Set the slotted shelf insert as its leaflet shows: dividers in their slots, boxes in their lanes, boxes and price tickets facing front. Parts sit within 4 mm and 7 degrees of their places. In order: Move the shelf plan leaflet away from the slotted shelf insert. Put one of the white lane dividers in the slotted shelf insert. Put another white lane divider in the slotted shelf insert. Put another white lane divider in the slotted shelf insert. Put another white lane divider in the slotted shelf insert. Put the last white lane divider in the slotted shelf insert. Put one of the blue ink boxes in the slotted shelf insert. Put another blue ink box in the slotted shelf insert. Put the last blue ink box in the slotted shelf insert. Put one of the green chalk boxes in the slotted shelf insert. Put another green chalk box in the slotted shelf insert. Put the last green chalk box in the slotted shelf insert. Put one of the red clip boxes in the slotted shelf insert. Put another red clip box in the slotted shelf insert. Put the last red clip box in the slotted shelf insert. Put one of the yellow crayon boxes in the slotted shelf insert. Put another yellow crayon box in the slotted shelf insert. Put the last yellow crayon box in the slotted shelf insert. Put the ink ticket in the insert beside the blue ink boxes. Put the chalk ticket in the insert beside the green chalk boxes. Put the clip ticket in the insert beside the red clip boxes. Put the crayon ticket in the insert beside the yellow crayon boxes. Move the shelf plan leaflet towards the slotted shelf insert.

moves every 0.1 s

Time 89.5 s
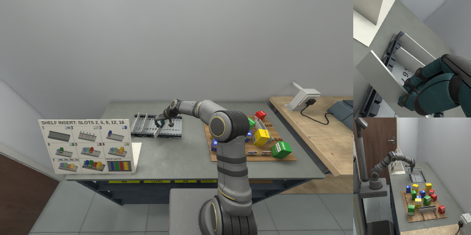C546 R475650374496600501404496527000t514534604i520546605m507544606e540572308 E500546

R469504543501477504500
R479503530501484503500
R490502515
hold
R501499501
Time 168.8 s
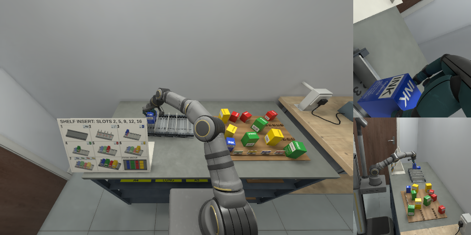C546 R460640389501596526400500505025t513513604i513564605m505538553e532585315 E500546

R501515506501503502500
R501518505
R501519504
R501518504
R501516503
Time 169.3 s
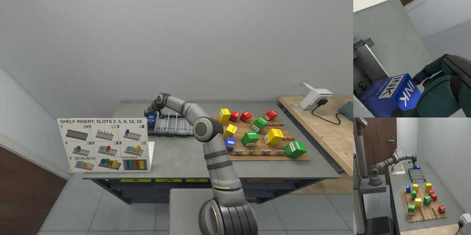C546 R460649391501596527400499507025t513513604i513564605m505538553e532589317 E500546

R501513502
R501511501
R501510501
hold
hold
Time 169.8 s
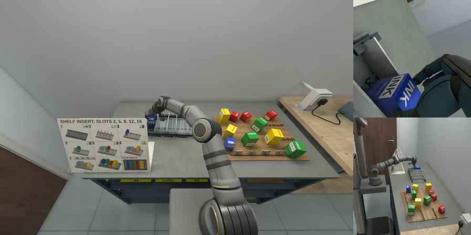C546 R460654392501596527400499507025t513513604i513564605m505538553e531592318 E500546

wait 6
R501500499t501509499i501491499
Rt499500500i500499500
Rt500499500i500501500
Rt500498500i500501500
Ri500502500
Rt500497500i500502500
R501499500t500496500i500505500m500499504
Rt500497500i500503500m500500505
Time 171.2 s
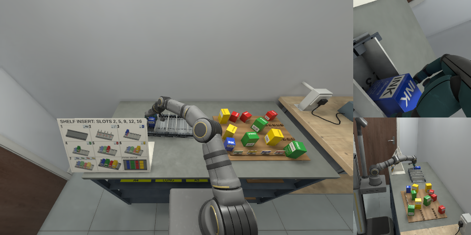C546 R460654392501596527400499507031t512509604i513568606m505537553e531591318 E500546

Ri500502500m500500505
Rt501500500m500500505
Rm500500504
Rm500499504
hold
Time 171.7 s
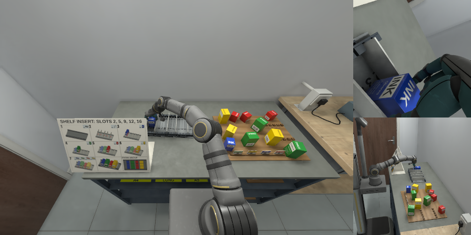C546 R460654392501596527400499507033t513508604i513570605m505537562e531591318 E500546

hold
R502484500
R506470498e507488497
R525468491498500500500
R548478483497501500500
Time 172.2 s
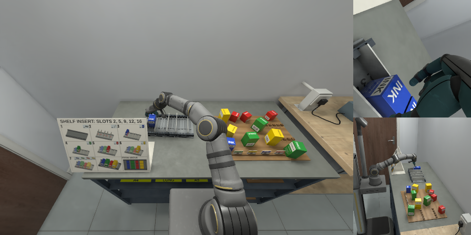C546 R465645390501596526400499507033t513508604i513570605m505536562e535587317 E500546

R565487478496502500500
R571492475495502500500
R572496474494501500500
R572497474494501500500
R573498474494501501500
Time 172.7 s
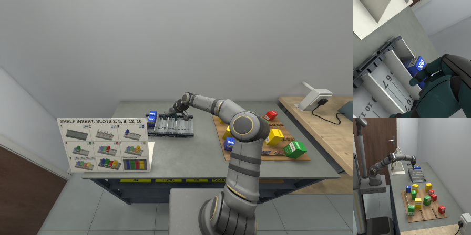C546 R496642379501598520400499509033t513508604i513570605m505536562e558573307 E500546

R573499474495501501500
R573500474495501500500
R572500474494502500500
R572500474494502500500
R572500475494502500500
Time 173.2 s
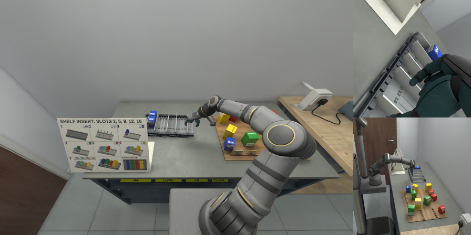C546 R529642367501599513401499512033t513508604i513570605m505536562e575568292 E500546

R572501475495501500500
R572502474495501500500
R573502474495501500500
R572502474494502500500
R571504476494502501500
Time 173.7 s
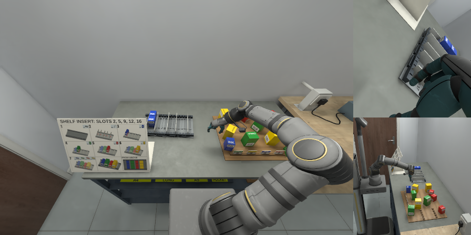C546 R561643355500600505401500515033t513508604i513570605m505536562e584568280 E500546

R567505477495501501500
R557507480496501500500
R545508484497501500500
R527507490
hold
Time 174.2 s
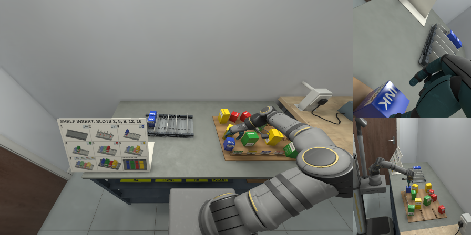C546 R581646348499600501401499516033t513508604i513570605m505536562e590572275 E500546

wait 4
R499500501
hold
R499500501
hold
hold
R499503499499501500500
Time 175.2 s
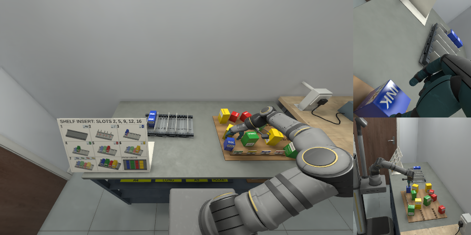C546 R581646348499600500401499516033t513508604i513570605m505536562e590572275 E500546

R499506498
R499512498500501499500
R500515499
R500516500
R500513500
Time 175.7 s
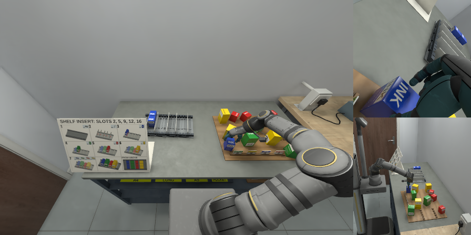C546 R581652347500600500401500517033t513508604i513570605m505536562e591573276 E500546

R500508500
hold
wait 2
Rt500503500i500498500
Rt500505500i500495500
Rt500505500
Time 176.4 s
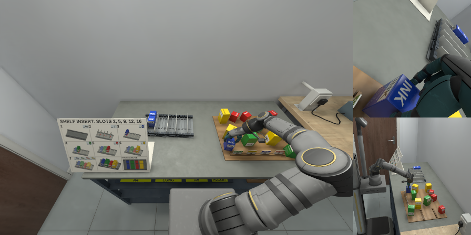C546 R581653347500600500401500517029t513511604i513567606m505536562e591574276 E500546

Rt500505500i500495500
R500500501t500499500i500495500
Rt500503500
Rt500510499i501490499m500500498
Rt501518497i502486497m500500497
R500500500i502485497
Rt501519496i502483496m500500497
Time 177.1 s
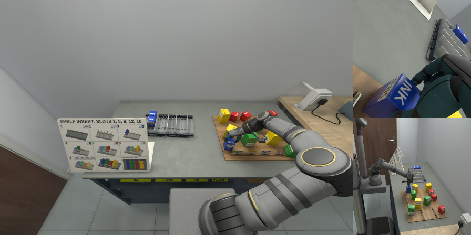C546 R581653347500600500401500517025t513513604i513564605m505536560e591574276 E500546

Rt501518497m500500497
hold
Rm500500497
hold
R499498500
R491488500m500500498
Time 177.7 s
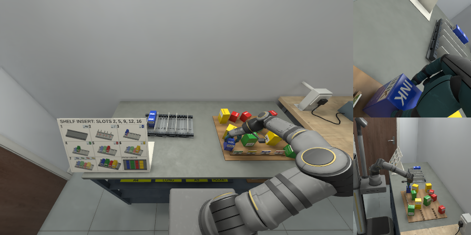C546 R581653347500600500401500517025t513513604i513564605m505536555e591574276 E500546

R479477499
R458474498500499500500
R438477497m500501499
R426482497499498500500
R421486498499498501500e477481501
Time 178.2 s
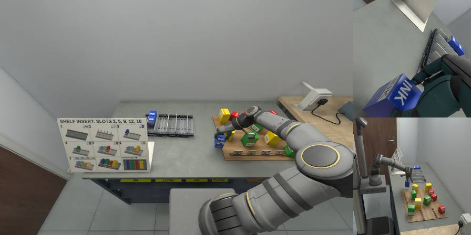C546 R561643346501600500401501516025t513513604i513564605m505537553e583564274 E500546

R420488501500498501500e479486506
R420490504500498501500
R420491509500497500500
R421492514
R421492520501498501500
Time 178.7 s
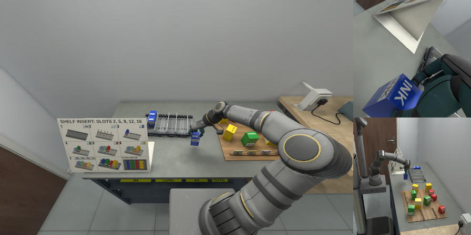C546 R525639348501600499401501512025t513513604i513564605m505537553e572560280 E500546

R423493524501498501500
R424494528501498501500
R425496532501498501500
R425497535501498501500
R426498536t502518496i501483496
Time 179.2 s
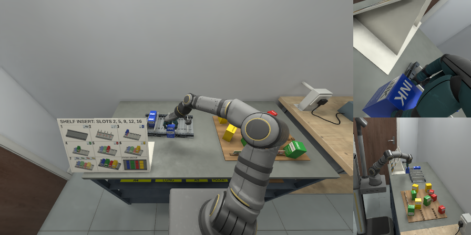C546 R491637361501600500400501509025t513513604i513564605m505537553e559566300 E500546

R428500536501499501500
R432501535501499501500
R442504531501499500500
R454506525501499500500
R473505515
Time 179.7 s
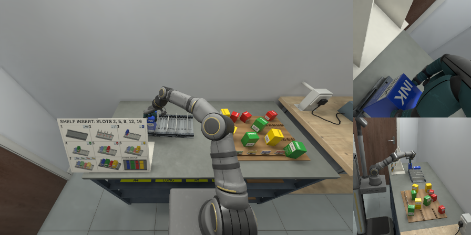C546 R462638375500600499400500506025t514513604i512564605m505537553e536582314 E500546

R489503507
hold
hold
hold
hold
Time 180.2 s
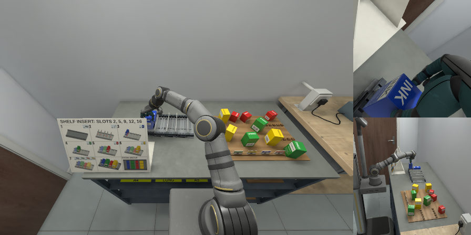C546 R459639376500600500400500506025t514513604i512564605m505537553e532585315 E500546

hold
hold
R502499500
hold
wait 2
R501505503500498500500
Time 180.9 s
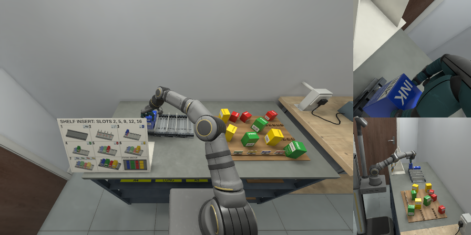C546 R460639377500600500400500506025t514513604i512564605m505537553e533585315 E500546

R501510506500497500500
R501515507500497500500t500518497
R501516506
R501514505
R501511505
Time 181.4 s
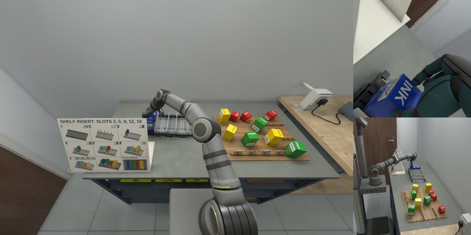C546 R460646379500600500400500503025t513513604i512564605m505537553e531591317 E500546

R501507504
R501506503
R501508501
R501512500
R501514499
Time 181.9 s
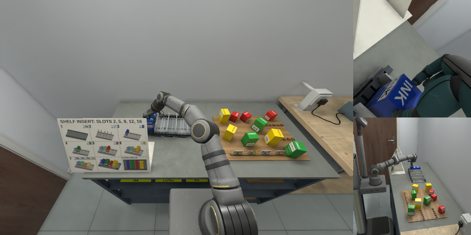C546 R460650380500600500400500503025t513513604i512564605m505537553e530593318 E500546

R501513499
R501509499
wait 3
Rt500509499i501491499
Rt501500500i500499500
Rt500499500i500501500
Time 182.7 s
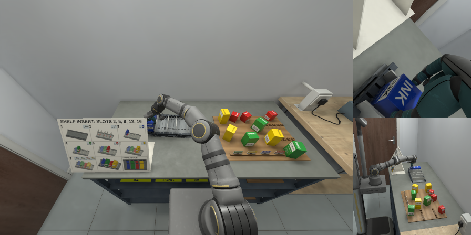C546 R460653380500600500400500503027t513512604i512565605m505537553e530594319 E500546

Rt500499500i500501500
Rt500498500i500502500
Rt500497500i500502500
Rt500496500i500505500m500499503
Rt500498500m500500505
Ri501503500m500500505
Rm500500505
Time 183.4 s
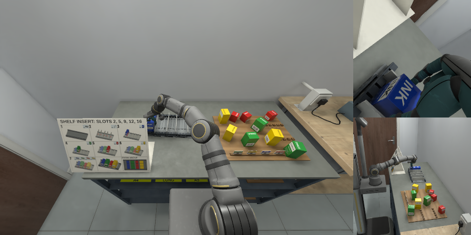C546 R460653380500600500400500503034t513508604i512571605m505537558e530594319 E500546

Rm500500505
hold
Rm500500502
hold
hold
R502484500t500498500i500501500
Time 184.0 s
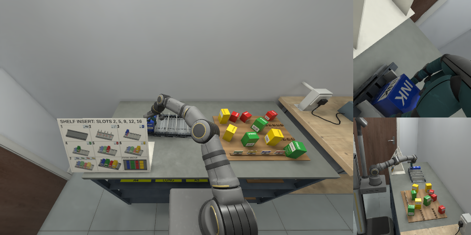C546 R460653380500600500400500503034t513508604i513571605m505537562e530594319 E500546

R506469499500502500500
R523467496500510500500
R542477491500519500500i500501500
R560486488500526500500
R569491485500531500500
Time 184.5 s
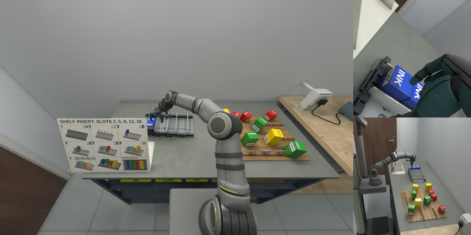C546 R475642377500600501404500527036t513506604i513572605m505537562e542578312 E500546

R574494483499533500500
R576496482499534500500
R576497483499534500500
R576497484499534500500
R576497484499534500500
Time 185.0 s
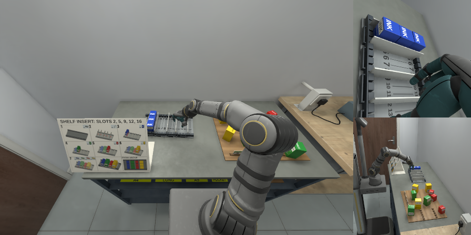C546 R506640371499600501428499569036t513506604i513572605m505537562e555558290 E500546

R576498484499534500500
R576498484499535499500
R576498484499535500500
R576498484499534500500
R575498484499534500500
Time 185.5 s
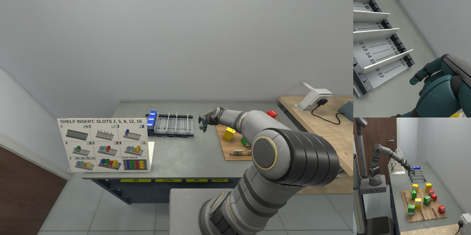C546 R540639364499600501474499597036t513506604i513572605m505537562e551551273 E500546

R575498485499534499500
R575498484499534499500
R576498485500534500500
R576498484500534500500
R576499485499534500500
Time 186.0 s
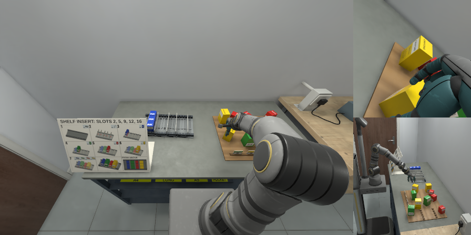C546 R578639356499600501533499594036t513506604i513572605m505537562e549549268 E500546

R576499485499535499500
R576499485499535499500
R576500485499535499500
R577500485499534499500
R577500485499535499500e523511519
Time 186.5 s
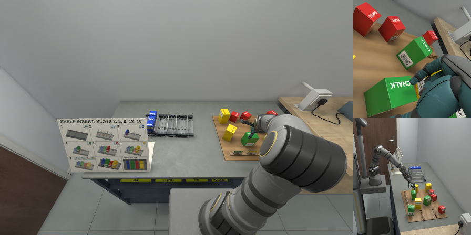C546 R612639349499600501577501564036t513506604i513572605m505537562e555551273 E500546

R577500485499535499500
R577501485499535499500
R577501486499534499500
R577502486499535499500
R576503486499534499500
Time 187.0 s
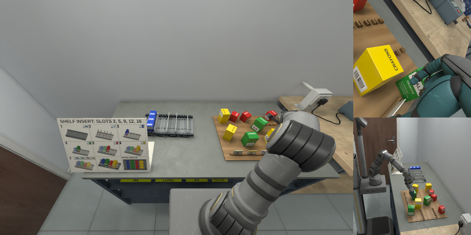C546 R646639342498600501599501514036t513506604i513572605m505537562e568559283 E500546

R574504486499534499500
R565505487499530499500
R553507490499525498500
R535506494499516498500
R518504498
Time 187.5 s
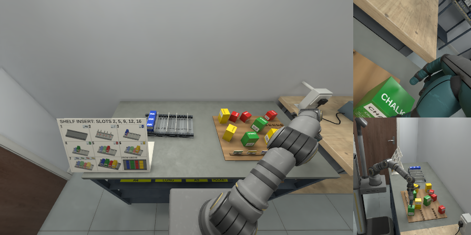C546 R671641336499600500597501475036t513506604i513572605m505537562e583577293 E500546

R506501500500502499500
hold
hold
R499500501
hold
R499500501
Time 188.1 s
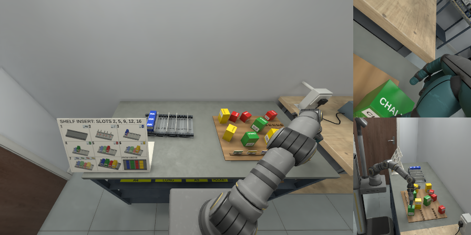C546 R671641336500600501597500475036t513506604i513572605m505537562e584578294 E500546

R498502501499501500500
R497506502
R497511502
R498515501
R499515500
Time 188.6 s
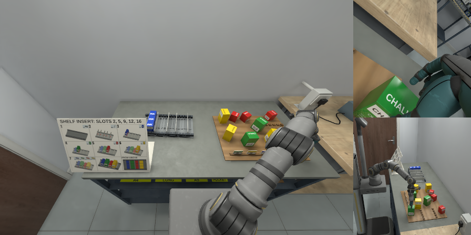C546 R670645337500600500597500474036t513506604i513572605m505537562e583579295 E500546

R499513500
R500508500
hold
hold
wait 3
R499499500
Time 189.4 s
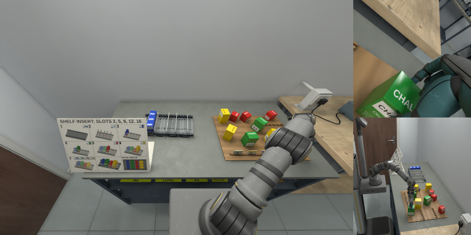C546 R670648337500600500597500474036t513506604i513572605m505537562e584580296 E500546

R498499500
hold
R499500501
hold
hold
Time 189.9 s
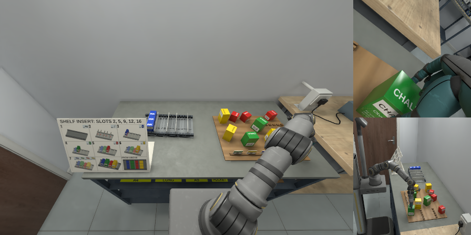C546 R670648337500600500597500474036t513506604i513572605m505537562e583580296 E500546

hold
Rt500505500i500496500
hold
Ri500496500
Rt500504500i500495500
Rt500504500i500501500
Rt500500499i500499500
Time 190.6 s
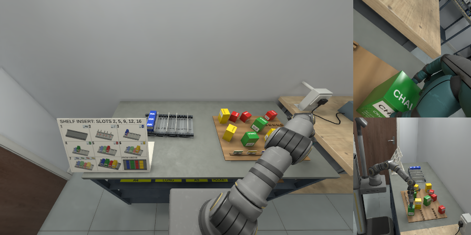C546 R670648337500600500597500474029t513511605i513569606m505537562e583580296 E500546

Rt500506499i500492499m500500499
Rt501511499i501485498m500500497
Rt501516498i501483497
Rm500500497
Rt501518497i502483497m500500497
hold
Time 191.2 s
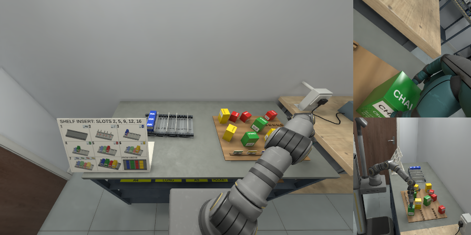C546 R670648337500600500597500474027t513512604i512567605m505537558e583580296 E500546

Rm500500497
hold
hold
R500483500m500500498
R498466500
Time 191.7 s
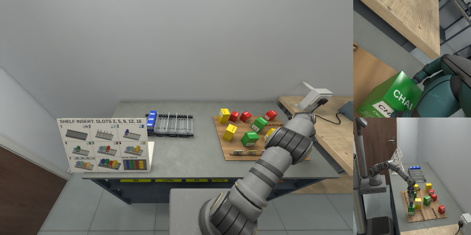C546 R670645337500600500596500474027t513512604i513567605m505537555e583580296 E500546

R488453499500498500500
R474452499500496500500m500501498e480466484
R453465499500491500500
R436480498500487500500
R424492498500484500500
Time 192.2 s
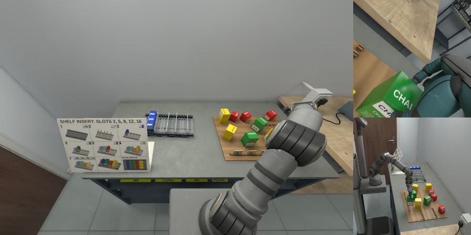C546 R652630336501600500599499486028t513512604i513567605m505538552e572564288 E500546

R421496497499484501500
R421497497499483501500
R421498497499482501500
R421498498500480501500
R421499499500480501500
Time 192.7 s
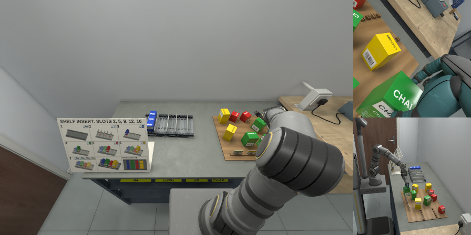C546 R617629335501600500599499514028t513512604i513567605m505538552e552550271 E500546

R421499502499478501500
R421500505499477501500
R422500509499475501500
R423500514499475501500
R425500521499474501500
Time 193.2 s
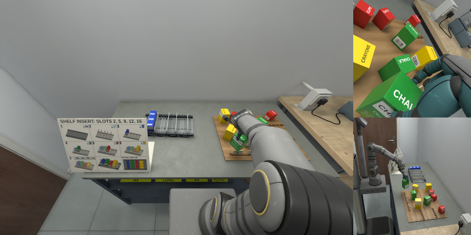C546 R582628338501600500587499549028t513512604i513567605m505538552e541548256 E500546

R426500528500474501500
R429501534500474501500
R431501539500475501500
R433502542500477501500
R433502544500478501500
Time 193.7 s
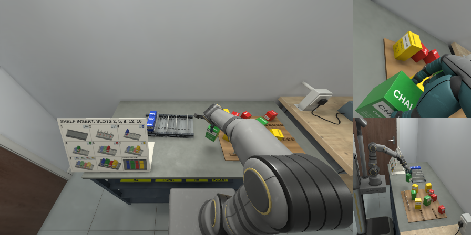C546 R551629354501600500563499578028t513512604i513567605m505538552e541548260 E500546

R434502545500480501500
R435502546500481501500
R435502547500482501500
R435502547500482501500
R435502546501483501500
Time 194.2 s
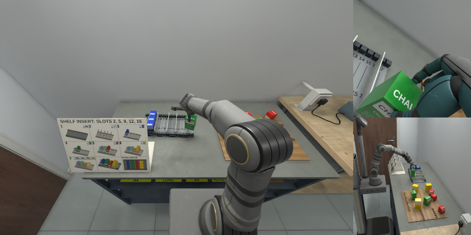C546 R521630374501600499538501593028t513512604i513567605m505538552e541552280 E500546

R435503546501484501500e492525550
R435503545501484501500
R435504545501485501500
R436504543501486501500
R438505541501487501500
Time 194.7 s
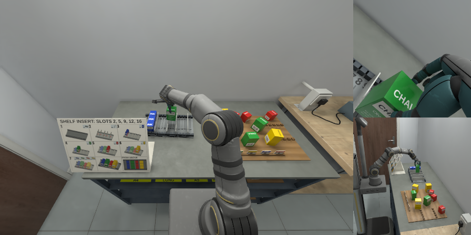C546 R492631394501600499516501599028t513512604i513567605m505538552e534566301 E500546

R447507535501489501500
R458508528501491500500
R476506517501494500500
R490503508
R499500502t503517497
